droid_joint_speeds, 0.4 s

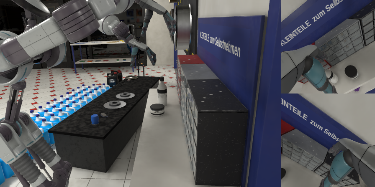R joints 130 24 -77 96 73 -97 69, 732 42 1360, 0 0 -100, 100 0 0, 119, tips 21 -14 152, 30 130 154, 6 130 155. L joints -1 116 23 129 69 -51 66, 624 329 1153, 7 1 -100, -100 0 -7, 119, tips 21 14 152, 30 -130 154, 6 -130 154. Torso joints 484. Camera 764 -1116 1422, -11 95 -31, 99 10 -5

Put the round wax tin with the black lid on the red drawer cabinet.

[0.00, 0.00, 0.00, 0.00, 0.00, 0.00, 0.00, 0.00, 0.000, 0.000, 0.000, 0.000, 0.000, 0.000, 0.000, 0.000, 0.000, -0.69, 0.33, 0.22, -0.12, -0.60, 0.15, 0.68, 0.00, 0.000, 0.000, 0.000, 0.000, 0.000, 0.000, 0.000, 0.000, 0.000, 0.000]
